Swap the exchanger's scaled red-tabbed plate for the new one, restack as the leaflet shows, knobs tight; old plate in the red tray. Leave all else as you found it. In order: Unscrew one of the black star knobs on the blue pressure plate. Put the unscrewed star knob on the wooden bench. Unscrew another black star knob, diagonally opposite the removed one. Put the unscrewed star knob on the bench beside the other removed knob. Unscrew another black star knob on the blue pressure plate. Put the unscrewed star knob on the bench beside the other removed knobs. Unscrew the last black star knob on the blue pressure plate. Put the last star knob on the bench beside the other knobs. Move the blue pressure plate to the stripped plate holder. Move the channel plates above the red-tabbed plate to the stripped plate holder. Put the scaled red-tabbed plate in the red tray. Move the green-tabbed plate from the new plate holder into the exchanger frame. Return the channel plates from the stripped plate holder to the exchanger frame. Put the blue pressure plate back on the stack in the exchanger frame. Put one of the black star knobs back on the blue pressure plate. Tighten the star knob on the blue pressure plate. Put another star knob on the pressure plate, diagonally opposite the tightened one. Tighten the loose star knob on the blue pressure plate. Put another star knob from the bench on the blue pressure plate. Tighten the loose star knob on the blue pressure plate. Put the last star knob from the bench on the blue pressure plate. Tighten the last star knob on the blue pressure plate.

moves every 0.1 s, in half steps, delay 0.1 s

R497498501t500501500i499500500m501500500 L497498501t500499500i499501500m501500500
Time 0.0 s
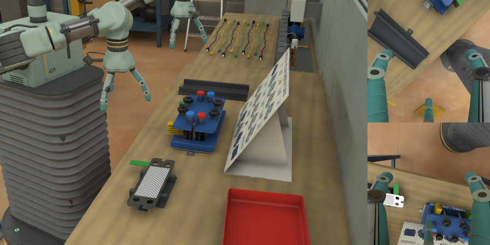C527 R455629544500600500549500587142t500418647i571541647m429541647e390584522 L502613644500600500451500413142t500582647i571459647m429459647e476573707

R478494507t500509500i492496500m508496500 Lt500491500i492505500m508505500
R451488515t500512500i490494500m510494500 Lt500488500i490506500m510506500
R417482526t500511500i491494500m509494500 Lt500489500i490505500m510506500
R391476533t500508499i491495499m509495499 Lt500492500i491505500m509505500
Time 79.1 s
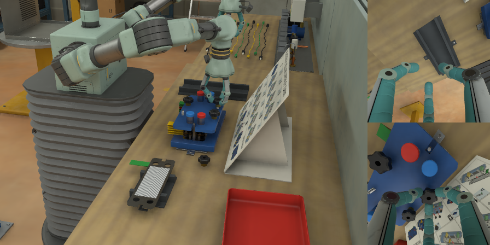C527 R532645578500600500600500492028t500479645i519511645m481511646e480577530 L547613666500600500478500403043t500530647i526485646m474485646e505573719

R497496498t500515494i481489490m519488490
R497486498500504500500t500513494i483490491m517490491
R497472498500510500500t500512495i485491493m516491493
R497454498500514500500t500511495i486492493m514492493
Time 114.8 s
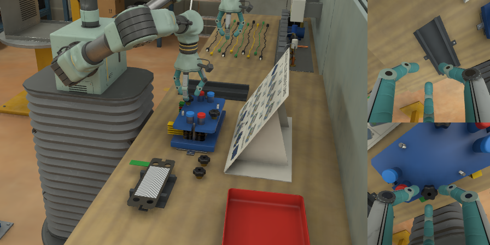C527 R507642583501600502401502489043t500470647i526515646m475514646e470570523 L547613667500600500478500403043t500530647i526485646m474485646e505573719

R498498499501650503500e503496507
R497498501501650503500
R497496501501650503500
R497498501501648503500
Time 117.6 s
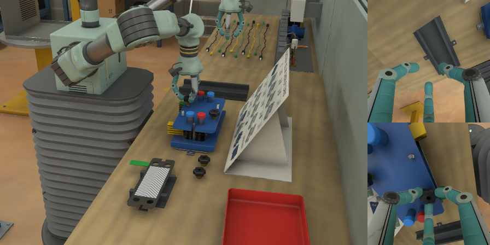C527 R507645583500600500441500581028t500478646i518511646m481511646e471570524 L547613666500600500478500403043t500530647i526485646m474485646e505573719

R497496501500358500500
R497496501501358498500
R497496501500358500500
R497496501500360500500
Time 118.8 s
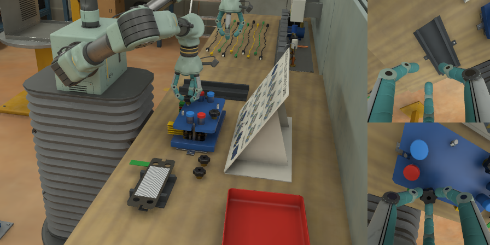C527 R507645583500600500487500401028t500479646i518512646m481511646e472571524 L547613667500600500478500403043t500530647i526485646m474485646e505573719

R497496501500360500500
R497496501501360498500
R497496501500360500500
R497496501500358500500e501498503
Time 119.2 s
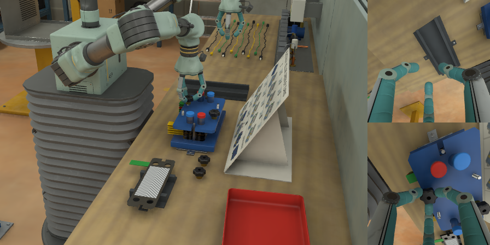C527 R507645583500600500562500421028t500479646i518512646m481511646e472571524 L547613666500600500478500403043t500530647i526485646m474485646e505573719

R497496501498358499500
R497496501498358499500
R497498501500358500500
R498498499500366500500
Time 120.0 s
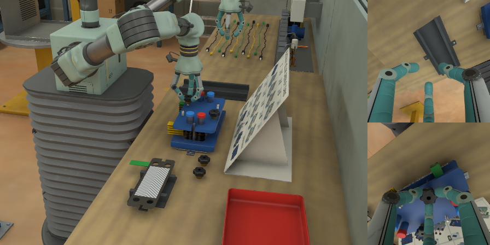C527 R507645583500600500595500532028t500479646i518511646m481512646e472571524 L547613667500600500478500403043t500530647i526485646m474485646e505573719

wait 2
R497496501t500527485i469480477m532480476
R497492498501502498500t500523488i473483482m527482481
R497480498501506498500t500520490i477485485m524484484
R497466498501510498500t500518492i479486488m522485487
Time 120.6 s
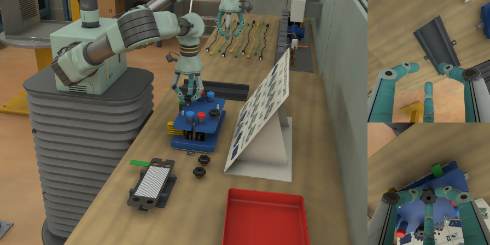C527 R507644583500600500595500531028t500478646i519511646m481511646e471571524 L547613667500600500478500403043t500530647i526485646m474485646e505573719

R497452498500514500500t500517493i481487489m520486488
R498442492500520500500t500516493i482488490m519487489
R500442464500546500500t500516493i483490490m518488490
R501448431500574500500t500515493i483490491m517489490e452478468
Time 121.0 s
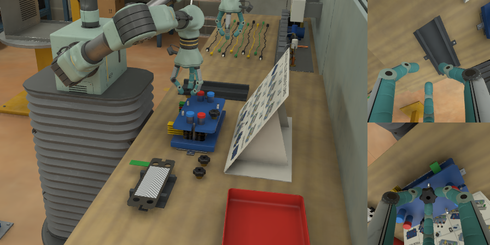C527 R507636582500600500598500520029t500477647i519511646m481511646e468567523 L547613667500600500478500403043t500530647i526485646m474485646e505573719

R502464400500604500500t500515494i484490492m516489491
R501480383500620500500
R501492376500630500500t500514494i485491492
R502498374500632500500
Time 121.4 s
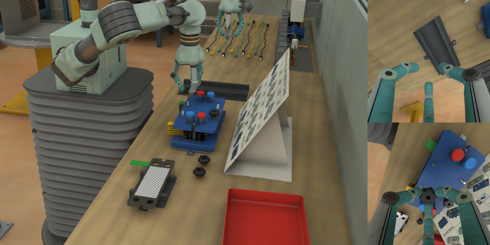C527 R507632565500600500591500459029t500477647i519511646m481511646e458566514 L547613666500600500478500403043t500530647i526485646m474485646e505573719

R504498375500634500500m515490492
R503498377500634500500
R503498377500634500500e453518459
R501498376500632500500e456516466
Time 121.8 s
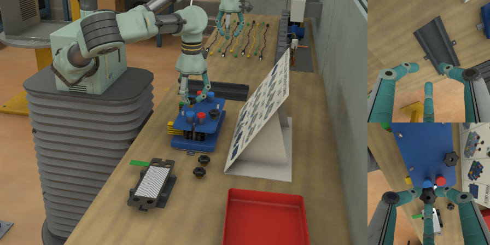C527 R508632544500600501537500407029t500477647i519511646m481511646e449570505 L547613666500600500478500403043t500530647i526485646m474485646e505573719

R502498374500632500500
R504498375499632502500e471530468
R504498375499632502500e478536468
R503500377499632502500
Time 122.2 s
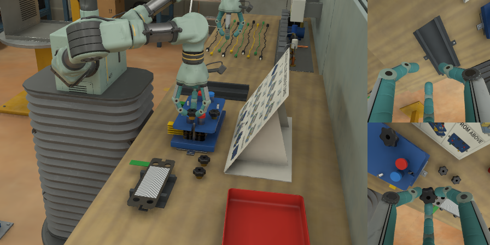C527 R509632524500600501464501407029t500477647i519511646m481511646e442574500 L547613666500600500478500403043t500530647i526485646m474485646e505573719

R503506377500632500500
R502516379498632499500e492542476
R501530383500628500500e497550476
R501548390499620502500
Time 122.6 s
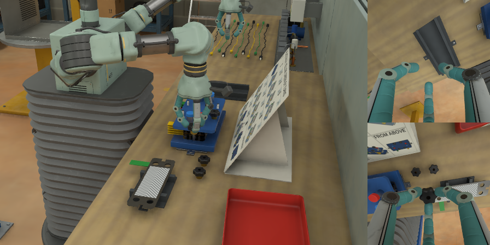C527 R510634504500600501410501456029t500477647i519511646m481511646e439581495 L547613666500600500478500403043t500530647i526485646m474485646e505573719

R502568403499604502500
R502586417497588501500
R502600439498568499500
R500608457498550499500
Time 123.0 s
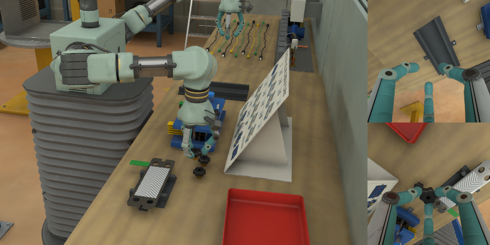C527 R511647489500600501400500509029t500477647i519511646m481511646e440590492 L547613666500600500478500403043t500530647i526485646m474485646e505573719

R499600476498530499500
R498586489
R499562497
R499540502m514489492
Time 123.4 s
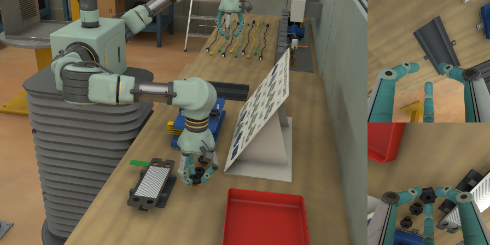C527 R511663485500600500402500522029t500477647i519511646m481511646e440598490 L547613666500600500478500403043t500530647i526485646m474485646e505573719

R498520503
hold
hold
hold
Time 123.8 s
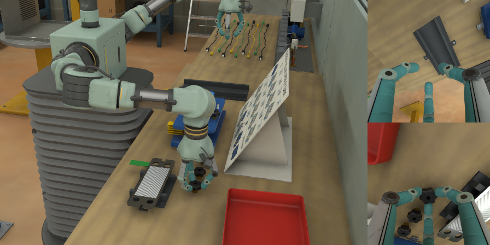C527 R511666485501600500402501522029t500477647i519511646m480511646e440599489 L547613666500600500478500403043t500530647i526485646m474485646e505573719

hold
Rt500507498i493495497m508494497
Rt500499500i500499500m501500500
Rt500498500i501501500m499501500
Rt500497500i502501500m498501500
Rt500497500i503502500m497501500
R497496501t500495500i505503500m495503500
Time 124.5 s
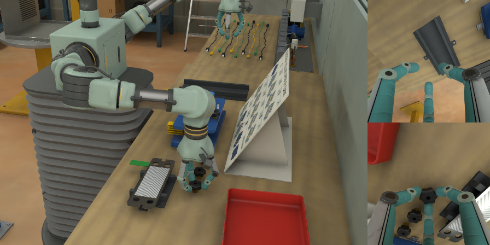C527 R511666485500600500402500522034t500474647i521512646m478512646e440599489 L547613666500600500478500403043t500530647i526485646m474485646e505573719

R499482502
R498464503500502500500
R500432507500506500500m499501500
R500406514499514502500
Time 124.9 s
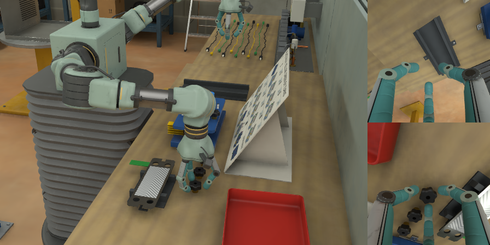C527 R511663485500600500402500522044t500470647i525515646m474515646e440597490 L547613666500600500478500403043t500530647i526485646m474485646e505573719

R505384532499530502500
R510378553499550502500
R516388580499578502500
R521408601497600501500
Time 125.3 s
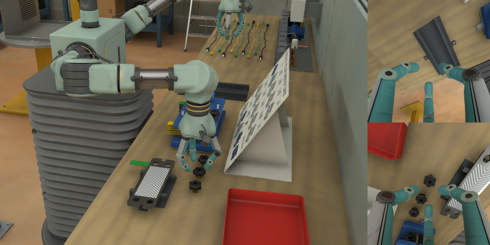C527 R512648489500600500406500535044t500469647i526515646m474515646e441591492 L547613666500600500478500403043t500530647i526485646m474485646e505573719

R525436618496618502500e550482529
R526460626497626501500e560506526
R527480629497632501500e567522526
R527490629498632499500e569520530
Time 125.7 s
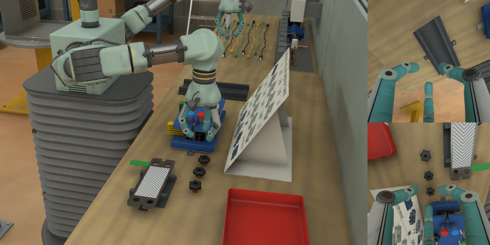C527 R516635509499600498451501587044t500469647i526515646m474515646e449587497 L547613666500600500478500403043t500530647i526485646m474485646e505573719

R527494629498632499500e575518536
R527496629497632498500
R527498632496634499500
R528498634496636499500
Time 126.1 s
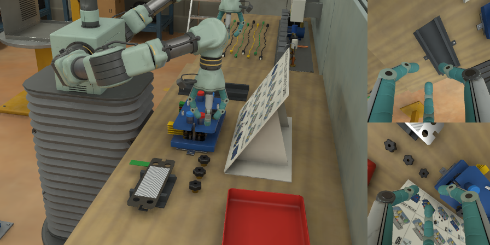C527 R521635530498600497522503597044t500469647i526515646m474515646e461589503 L547613666500600500478500403043t500530647i526485646m474485646e505573719

R528504634497638498500
R527512632495636497500
R523532607497612498500e575550557
R513552574497576498500e553564536
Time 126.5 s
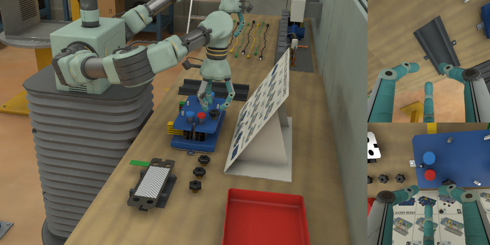C527 R526636551496600496584505555044t500469647i526515646m474515646e475593513 L547613666500600500478500403043t500530647i526485646m474485646e505573719

R506558538499542497500
R500550514
R499532502501506498500
hold
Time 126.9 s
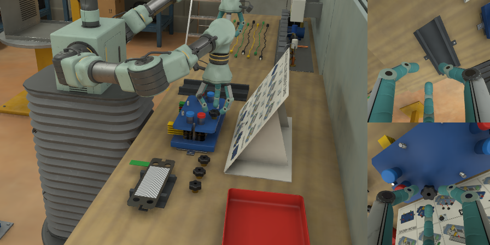C527 R528645558496600496595504531044t500469647i526515646m474515646e478602515 L547613666500600500478500403043t500530647i526485646m474485646e505573719

R498504499
hold
hold
hold
R498496503t500506499i497498500m504498500
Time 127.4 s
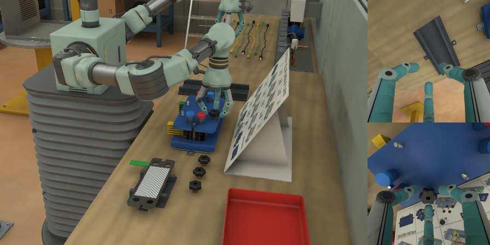C527 R528646558497600497595504531044t500469647i526515646m474515646e478603514 L547613666500600500478500403043t500530647i526485646m474485646e505573720

R498494506499500502500
Rt500506500i497498501m504498500
Rt500504500i497498500m504498500
Rt500499500i496498500m502499500
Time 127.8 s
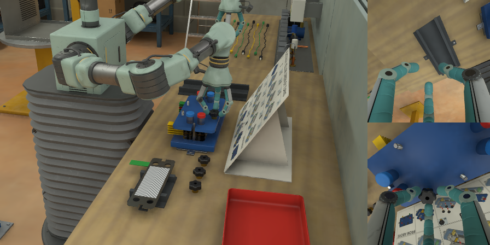C527 R528646559496600496595505531036t500475647i522513647m477513647e479602515 L547613666500600500478500403043t500530647i526485646m474485646e505573719

Ri495497500m500500499
Rm500500499
R499498502500496500500i496498500
R497498501502476501500i495497500
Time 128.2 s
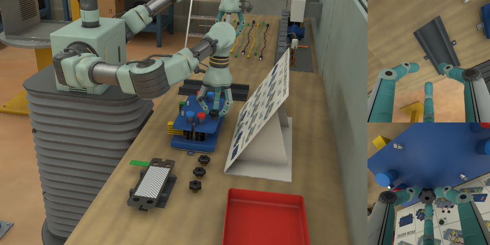C527 R528646559496600496595505532034t500473647i518510647m477513646e479602515 L547613666500600500478500403043t500530647i526485646m474485646e505573719

R498498499503450502500t500505498i494497497m505497498
R498498499505412503500t500514495i484491491m516491493
R498498499505384503500t500519492i480488487m522488489
R498496499505362503500t500521491i477486485m524487487
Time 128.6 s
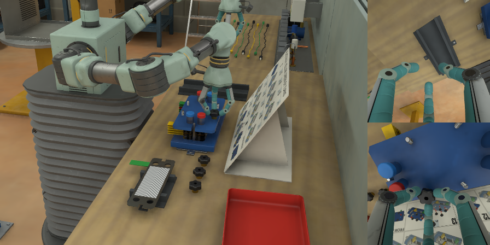C527 R528646559495600497575506566029t500474646i516509646m480512645e478600515 L547613667500600500478500403043t500530647i526485646m474485646e505573719

R499496497507354504500t500524488i474485481m526485484
R501496498507350504500t500527486i470484477m528482481
R503496499507350504500t500530483i466482473m531480477
R504496501508350503500t500532482i463481469m533478474
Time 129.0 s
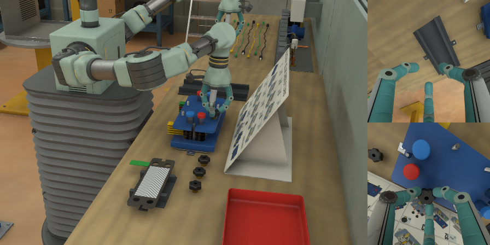C527 R527646559495600496503504600028t500475646i517507646m482513645e477595515 L547613666500600500478500403043t500530647i526485646m474485646e505573719

R504496501508350503500
R505494503508350503500i462482468m531477474
R507494504507350504500m530476475
R506494506507350504500
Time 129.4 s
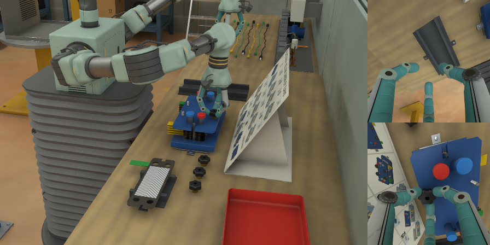C527 R527646558495600497428499570027t500476645i517508646m483514645e476591515 L547613666500600500478500403043t500530647i526485646m474485646e505573719

R504494508507350504500
R503494509507350504500t500530483m530474474
R503494509507350504500
R502494511507350504500
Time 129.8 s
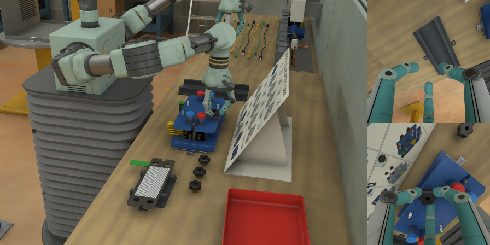C527 R527646557496600496400495494027t500477644i517509646m482515645e475588516 L547613666500600500478500403043t500530647i526485646m474485646e505573719

R501494513508350506500t500528484i461481467m531472473
R501494513508350506500
R498494513507350507500
R497494512506350506500t501527485m532471471
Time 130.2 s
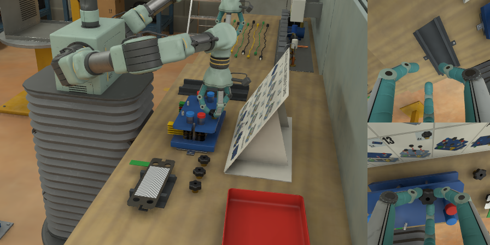C527 R528646557496600497438495422027t500478644i516510646m481515646e475585517 L547613666500600500478500403043t500530647i526485646m474485646e505573719

R496494514506350506500
R494494513507350504500
R493494510507350507500
R492494509507350507500
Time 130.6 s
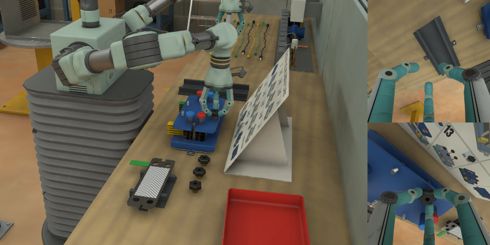C527 R529646558496600496517497402027t500478644i514511645m479513646e474583518 L547613666500600500478500403043t500530647i526485646m474485646e505573720

R492494509506358506500
R491494506505396503500i465479469m536474470
R492494504503442502500
R491494503i467478470
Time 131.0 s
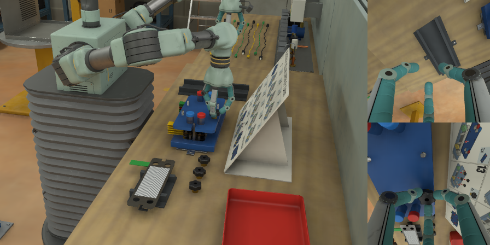C527 R529646559497600497573500432027t500478644i512511645m477512646e474581518 L547613667500600500478500402043t500530647i526485646m474485646e504573720

hold
hold
R492490502t500521490i474482480m530480480
R492484502499504502500t500508497i490493495m511492495
R492480502499524502500t500499500i500501500m499500500
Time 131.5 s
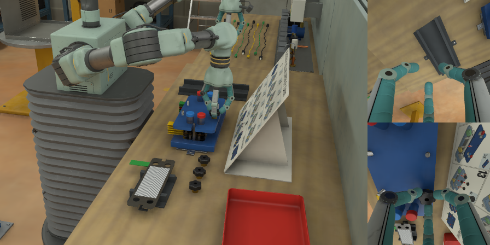C527 R529646559496600497575500433028t500477645i513511645m478512646e474581518 L547613666500600500478500403043t500530647i526485646m474485646e504573720

R492476502498550499500t500498500i501501500m498501500
R492478502498588496500t500497500i501501499m497500500
R494486501496620495500t500497500i500501499m497500500
R498496499493640496500t500499500i503502500m498501500
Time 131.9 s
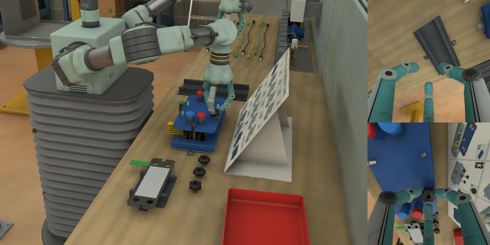C527 R528643559496600497551499414033t500474645i515512646m475513647e473580518 L547613667500600500478500403043t500530647i526485646m474485646e505573720

R501500498493646496500t500499501i508503501
R500500500493648496500t500498501i508502501
R497498501493648496500t500497501i507501500
R496496499494648494500i504500500e508522496
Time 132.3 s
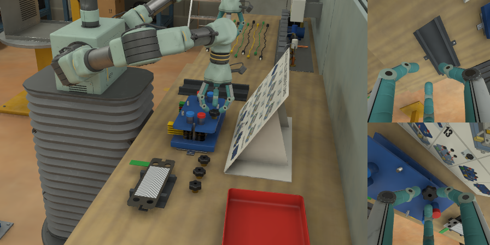C527 R528643559496600496472495404040t500472646i522515646m474514647e474582518 L547613666500600500478500403043t500530647i526485646m474485646e505573719

R496496499494648494500
R496498499494648494500
R498498499493648496500
R498498499493648496500
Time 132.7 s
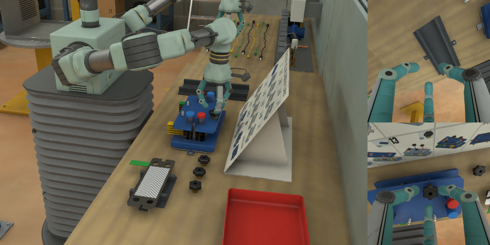C527 R528643559496600497410495456043t500471646i525515646m474514647e475585517 L547613666500600500478500403043t500530647i526485646m474485646e505573719

R497498501493650496500
R497498501494650494500
R497498501494648494500
R498498499493648496500
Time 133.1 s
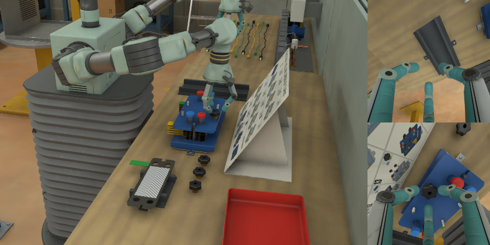C527 R528643559496600497407497538043t500471646i525515646m474514647e475588516 L547613666500600500478500403043t500530647i526485646m474485646e505573719

R497498501493648496500
R497498501493648496500
R497498501493648496500
R497498501494648494500
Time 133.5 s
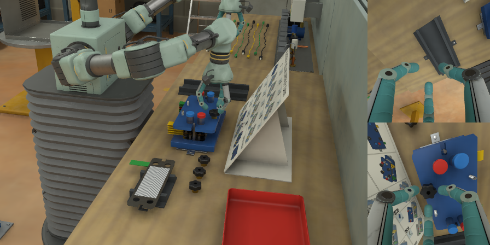C527 R528643559496600497466502594043t500471646i525515646m474514647e476591516 L547613666500600500478500403043t500530647i526485646m474485646e505573719

R498498499494650494500
R498502499493648496500
R498504499493648496500e513538502
R497510501493648496500
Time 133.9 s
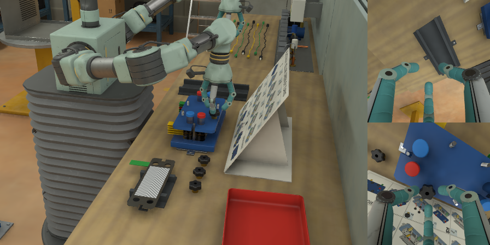C527 R528643559496600497547505588043t500471646i525515646m474514647e477595516 L547613666500600500478500403043t500530647i526485646m474485646e505573719

R497514501494642494500
R497512501496602495500
R497508501498556499500
R497502501500520500500
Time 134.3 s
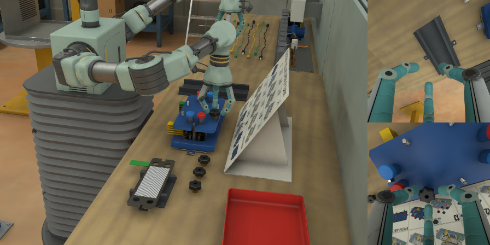C527 R528645559496600497593505535043t500471646i525515646m474514647e479601515 L547613666500600500478500403043t500530647i526485646m474485646e505573719

R497498501
hold
hold
Rt500504501i496498501m505498500
R497498501498498499500
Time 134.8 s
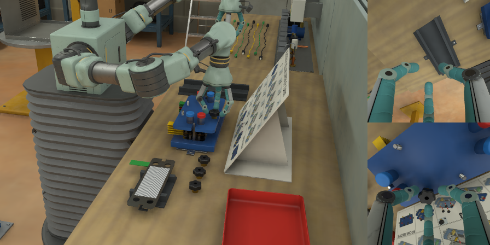C527 R528646559496600497595505531043t500471646i525515646m474514647e479601515 L547613666500600500478500403043t500530647i526485646m474485646e505573719

Rt500504500i496497500m505498500
Rt500500499i495497500m505497500
Ri495497500m501500500
R498498499500496500500i495497500
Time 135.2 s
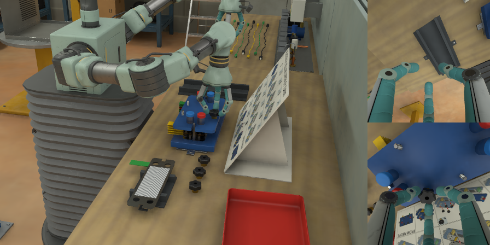C527 R528646559496600496595505531034t500473647i520512647m478513647e479601515 L547613666500600500478500403043t500530647i526485646m474485646e505573719

R497498501502476501500i495497499m500500499
R497498501502450501500t500499500i497498499
R497498501503412502500t500511496i485491492m516491492
R497498498505382503500t500522490i474484482m529484483
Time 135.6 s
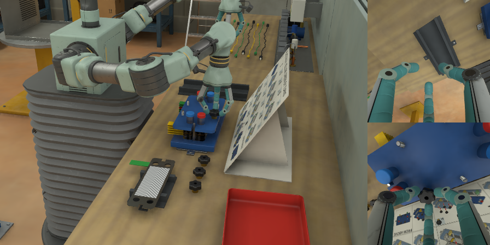C527 R528646559496600496589505546033t500472646i516510647m478513647e478600515 L547613667500600500478500403043t500530647i526485646m474485646e505573719

R497496498506362506500t500529485i467480472m536480475
R499496497506356506500t500526487i470481476m531482479
R499496497506352506500t500527487i469481475m530481479
R501494498507352504500t500529484i466480471m532478475
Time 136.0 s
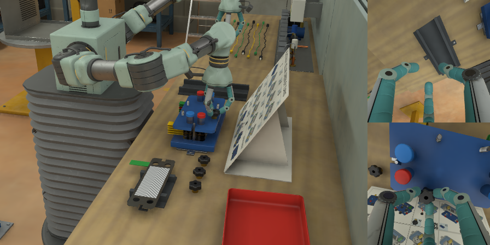C527 R527646559495600496533505594027t500474646i515509646m483512645e477595515 L547613667500600500478500403043t500530647i526485646m474485646e505573719

R501494498507352504500t500532482i463479467m533477472
R504494498507352504500m533477473
R504494501505350503500
R506494502505350503500
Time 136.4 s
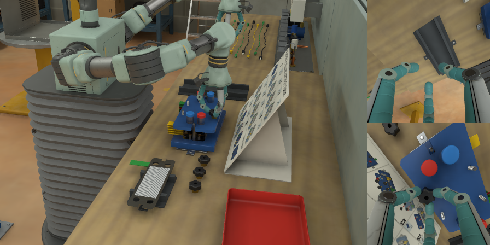C527 R527646559495600496453501588027t500475645i515509646m484513645e476591515 L547613666500600500478500403043t500530647i526485646m474485646e505573719

R507494504507350504500t500530483i463477466m532475472
R507494504507350504500
R507494507507350504500
R506494509507350504500
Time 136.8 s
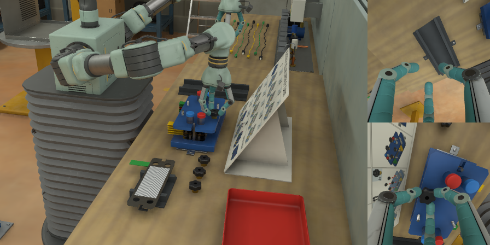C527 R527646558496600496403497524027t500476644i516510646m484514645e475588516 L547613666500600500478500403043t500530647i526485646m474485646e505573719

R505494511507350504500t500529485i463477467m531473473
R505494511507350504500
R502494511507350504500i463477466m532472471
R501494513506350506500
